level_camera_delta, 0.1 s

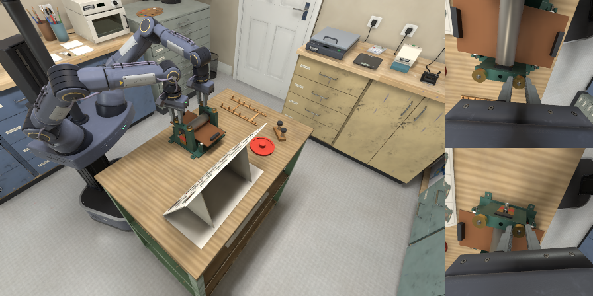R -178 627 734, 0 100 0, -95 0 32, 25. L -74 627 862, 0 100 0, -84 0 55, 23. Base. Camera 777, 3 74 67, 100 -4 0

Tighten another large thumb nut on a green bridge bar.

R501501501500543500511 L499501498500544500513 B500500500
